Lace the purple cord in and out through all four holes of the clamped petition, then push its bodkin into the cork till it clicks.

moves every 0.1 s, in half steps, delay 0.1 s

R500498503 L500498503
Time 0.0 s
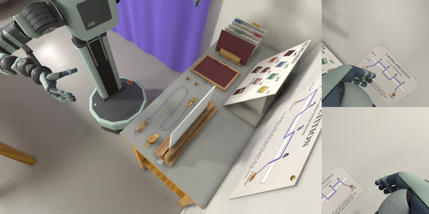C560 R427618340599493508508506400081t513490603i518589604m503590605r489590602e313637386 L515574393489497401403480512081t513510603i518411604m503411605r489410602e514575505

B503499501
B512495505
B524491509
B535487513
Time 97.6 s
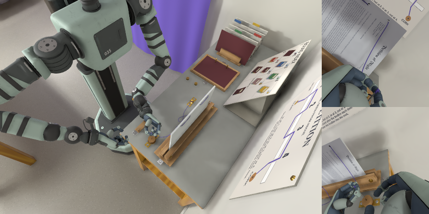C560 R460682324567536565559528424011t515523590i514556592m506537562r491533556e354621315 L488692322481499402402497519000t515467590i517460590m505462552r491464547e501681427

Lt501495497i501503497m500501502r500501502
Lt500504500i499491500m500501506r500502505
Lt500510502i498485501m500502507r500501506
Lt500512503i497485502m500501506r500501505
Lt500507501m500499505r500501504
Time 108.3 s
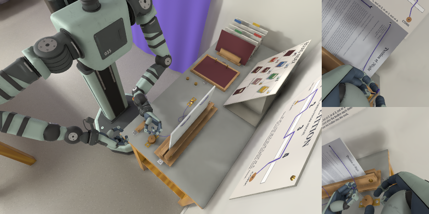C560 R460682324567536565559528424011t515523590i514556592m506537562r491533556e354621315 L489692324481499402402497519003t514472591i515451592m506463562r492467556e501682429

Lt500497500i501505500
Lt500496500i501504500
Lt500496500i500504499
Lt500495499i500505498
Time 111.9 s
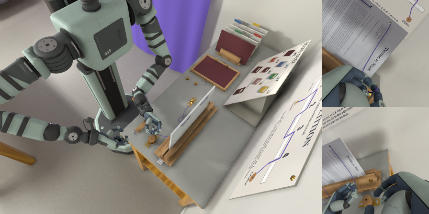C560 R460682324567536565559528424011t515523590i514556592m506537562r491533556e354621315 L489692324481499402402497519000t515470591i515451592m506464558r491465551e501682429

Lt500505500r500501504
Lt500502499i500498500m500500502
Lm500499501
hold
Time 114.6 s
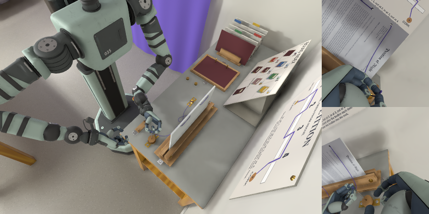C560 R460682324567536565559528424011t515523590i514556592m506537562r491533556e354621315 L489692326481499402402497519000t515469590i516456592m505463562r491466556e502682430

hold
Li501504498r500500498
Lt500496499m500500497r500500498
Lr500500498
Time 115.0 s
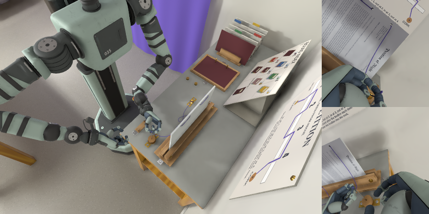C560 R460682324567536565559528424011t515523590i514556592m506537562r491533556e354621315 L489692326481499402402497519000t515468590i516458592m505463558r491466552e502682430

Lm500500497r500500498
hold
Lt500496498r500499498
hold
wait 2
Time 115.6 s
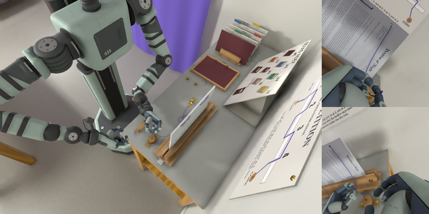C560 R460682324567536565559528424011t515523590i514556592m506537562r491533556e354621315 L489692326481499402402497519000t515468590i517458592m505463557r491465550e502682430

hold
Lm500500501r500500501
Lm500500502r500500502
hold
Lm500500502r500500502
hold
L499498503502500499500
hold
L497496499503500496500
L496496497504500495500
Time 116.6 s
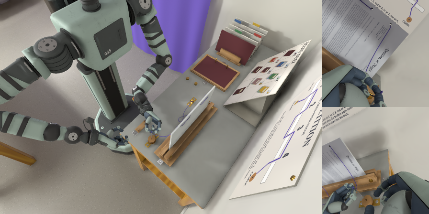C560 R460682324567536565559528424011t515523590i514556592m506537562r491533556e354621315 L489692326481500402402497519000t515468590i517458592m505463558r491465552e502682430

L497496499504500495500
L498496501
L498496501502500499500
hold
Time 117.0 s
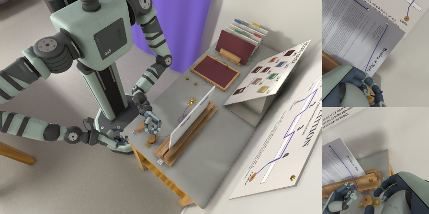C560 R460682324567536565559528424011t515523590i514556592m506537562r491533556e354621315 L488692325481504402402500519000t515468590i517458592m505463558r491465552e502681429

hold
hold
Lm500500501
L499500503t500498499i500500499m500500502r500501502
Lt500501500i500496500m500500503r500501503
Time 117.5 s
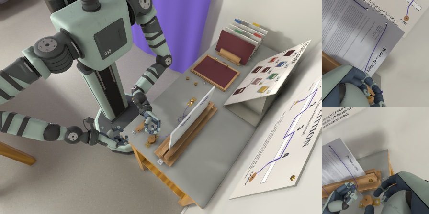C560 R460682324567536565559528424011t515523590i514556592m506537562r491533556e354621315 L488692325481504402402500519000t515468590i517457592m505463559r491466552e502681429

Li499495500m500500503r500501503
Li499495500
Li499497500
Li499499500
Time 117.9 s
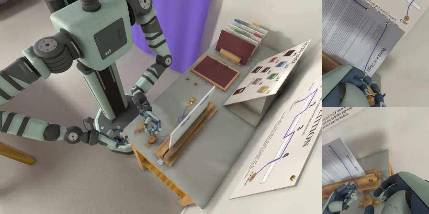C560 R460682324567536565559528424011t515523590i514556592m506537562r491533556e354621315 L488692325481504402402500519000t515469590i516452592m505463562r491467555e502681429

L501500502
hold
L499500503
hold
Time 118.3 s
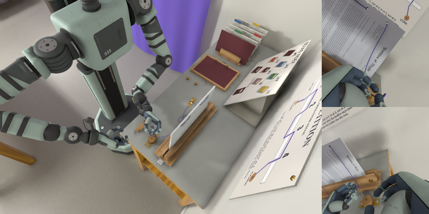C560 R460682324567536565559528424011t515523590i514556592m506537562r491533556e354621315 L488692325481504402402500519000t515469590i515452592m505463562r491467555e502681429

hold
hold
hold
hold
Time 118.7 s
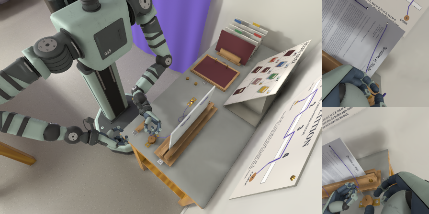C560 R460682324567536565559528424011t515523590i514556592m506537562r491533556e354621315 L488692325481504402402500519000t515469590i515452592m505463562r491467555e502681429

hold
hold
hold
hold
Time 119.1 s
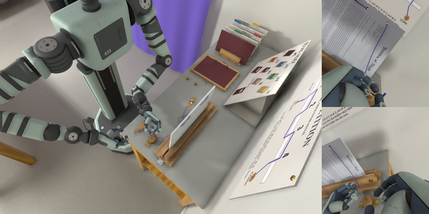C560 R460682324567536565559528424011t515523590i514556592m506537562r491533556e354621315 L488692325481504402402500519000t515469590i515452592m505463562r491467555e502681429

hold
hold
hold
Lt500502500i500498500
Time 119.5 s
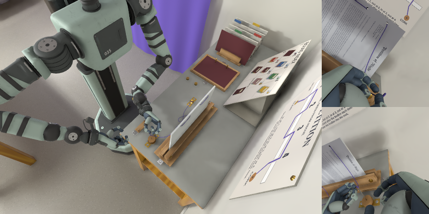C560 R460682324567536565559528424011t515523590i514556592m506537562r491533556e354621315 L488692325481504402402500519000t515469590i515452592m505463562r491467555e502681429

L496498502t500506500i500495500
L495498503
L495500503i499497500
L496500500
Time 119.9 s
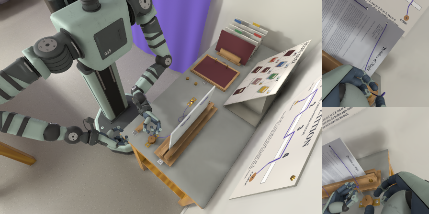C560 R460682324567536565559528424011t515523590i514556592m506537562r491533556e354621315 L487692325481504402402500519007t515474590i515447592m505463562r491467555e502681429

L496498497
L497498495
hold
L500500500
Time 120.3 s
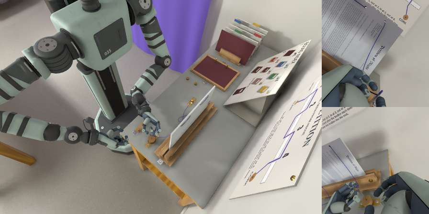C560 R460682324567536565559528424011t515523590i514556592m506537562r491533556e354621315 L487692324481504402402500519007t515475590i515447592m505463562r491467555e501681428

hold
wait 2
Lt500499500i500502500
Lt500495500i501505500
L498498501
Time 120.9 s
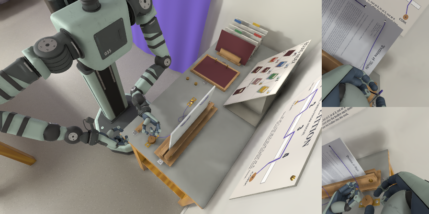C560 R460682324567536565559528424011t515523590i514556592m506537562r491533556e354621315 L487692323481504402402500519005t515473590i515448592m505463562r491467555e501681428

Li501505500
Lt500498500i500505500
Lt500498500i500505500
Lt500497500i501505499
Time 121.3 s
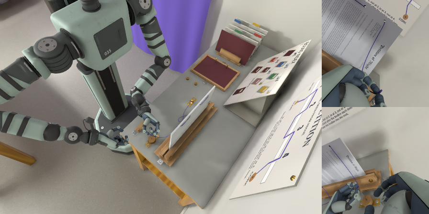C560 R460682324567536565559528424011t515523590i514556592m506537562r491533556e354621315 L486692323481504402402500519000t515469590i516454592m505463562r491467555e501681428

Lt500496500i501505499
Lt500499500i500503499
L501498502t500496497i500505497m500500499r500500499
Lt501495497m500500498r500499498
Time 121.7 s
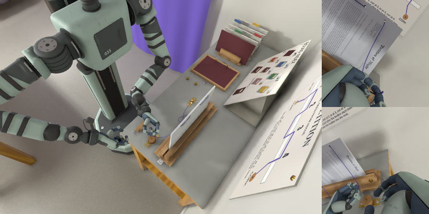C560 R460682324567536565559528424011t515523590i514556592m506537562r491533556e354621315 L486692323481504402402500519000t514468591i516457592m505463562r491467555e501681428

Lt501494497i501506496m500500497r500500498
Lr500500498
Lt501493497i502507496m500500498r500500498
Lt501492496i502508495m500500498
hold
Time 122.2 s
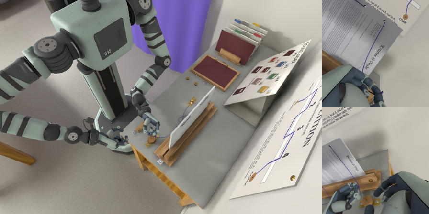C560 R460682324567536565559528424011t515523590i514556592m506537562r491533556e354621315 L487692323481504402402500519000t514468590i516457592m505463558r491466552e501681428

Lt501491495i502509494r500499498
hold
Lt501490494i502510493m500500499
hold
Lt501489494i502511492m500500498r500500499
Lt501488493
Lt502487493i503512491
hold
L503498505t502486492i503513490m500499499r500499499
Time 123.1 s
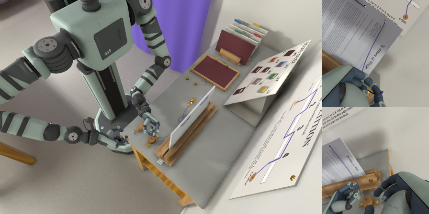C560 R460682324567536565559528424011t515523590i514556592m506537562r491533556e354621315 L487692323481504402402500519000t514467590i516457592m505463555r491465549e501681428

L505498509
L506498511t502489494i503511492
L506500511t501490495i502510493
L504502507
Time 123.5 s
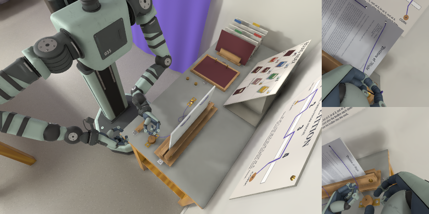C560 R460682324567536565559528424011t515523590i514556592m506537562r491533556e354621315 L487692324481504402402500519000t514467590i516457592m505462555r491464548e502681429

L502504504t502489494i503511492
L499506503t502488493i503512491
L499508503
L499510503t502487492i503513490
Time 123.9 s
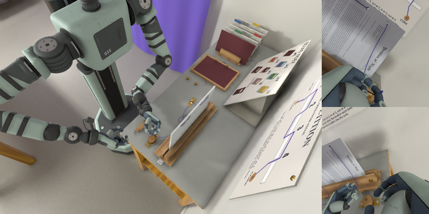C560 R460682324567536565559528424011t515523590i514556592m506537562r491533556e354621315 L488692325481503402402500519000t515467591i516457592m505462555r491464548e502681429

L500512504
L500512504t501486491i503514489
L499512503
Lt501484490i503515488m500500499r500500499
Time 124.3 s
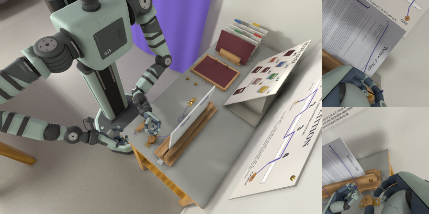C560 R460682324567536565559528424011t515523590i514556592m506537562r491533556e354621315 L488693325481503402402500519000t516467590i516457592m505462555r491464548e502681429

hold
Lt501483489i503516487m500500499
hold
L501500502500500500500
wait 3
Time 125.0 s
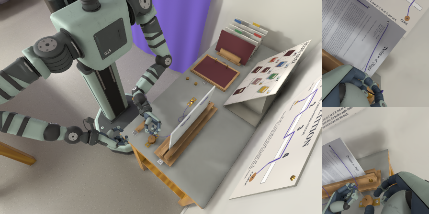C560 R460682324567536565559528424011t515523590i514556592m506537562r491533556e354621315 L488693325481503402402500519000t516467590i516457592m505462553r491464547e502681429

L499498503
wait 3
Lm500500499
L499502503t501486491i503513489m500501500
L499508503502500499500t500496496i501502495m500501504r500501503
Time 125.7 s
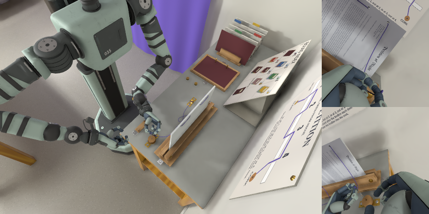C560 R460682324567536565559528424011t515523590i514556592m506537562r491533556e354621315 L488693325482503402402500518000t516467590i516457592m505462553r491464547e502681429

L497510504t499506501i499491499m500499506r500501504
R501500502 Lt498510501i498488500m500500508r500502506
Lt498511501i497488501r500501506
Lt500506500i499494501
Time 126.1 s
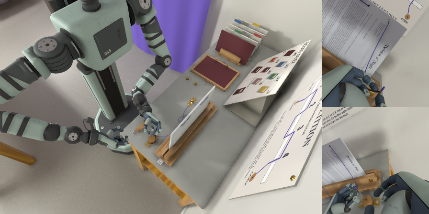C560 R460682324567536565559528424011t515523590i514556592m506537562r491533556e354621315 L488694325481504402402500519008t514475591i515446591m505463561r491466554e501682429

Lt500502500
hold
hold
L501498502
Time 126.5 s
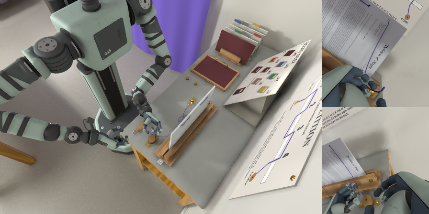C560 R460682324567536565559528424011t515523590i514556592m506537562r491533556e354621315 L488694325482504402402500518011t514477591i515444592m505463562r491466556e501682429

L501496502
L500494504
L502492512
R498498501 L504488525
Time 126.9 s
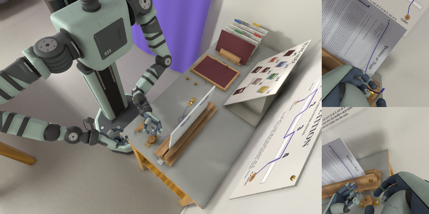C560 R460682324567536565559528424011t515523590i514556592m506537562r491533556e354621315 L488693326482504402402500518011t514477591i515444592m505463562r491466556e502681429

R494494497 L511474535
R487488489 L518454543e526498541
R480482479 L524430546e531496549
R473476469 L530412548e531494551
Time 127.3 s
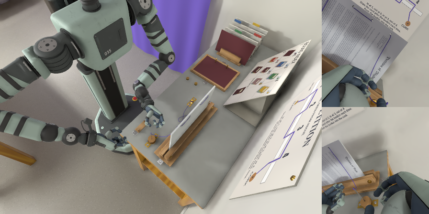C560 R457680321567536565559528424011t515523590i514556592m506537562r491533556e351620318 L492684334482504402402500518011t514477591i515444592m505463562r491466556e508681437

R469474467 L532404544e530490545
R470476468 L532404544e531486533
R475480475 L526422536e524488524
R484486482 L518446525e507498521
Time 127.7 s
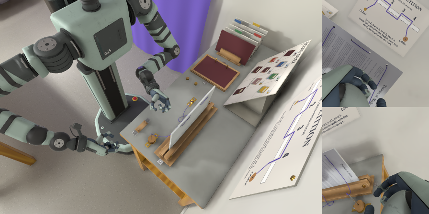C560 R451676314567536565559528424011t515523590i514556592m506537562r491533556e345620324 L498665342482504402402500518011t514477591i515444592m505463562r491466556e514678445

R491490491 L510468515e497504515
Le497504508
R499498503
hold
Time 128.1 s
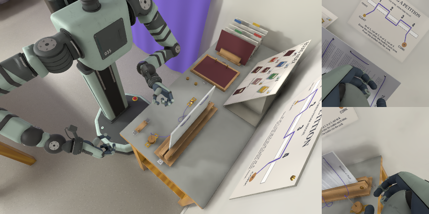C560 R450675312567536565559528424011t515523590i514556592m506537562r491533556e345619325 L500661344482504402402500518011t514477591i515444592m505463562r491466556e514679447

hold
hold
hold
hold
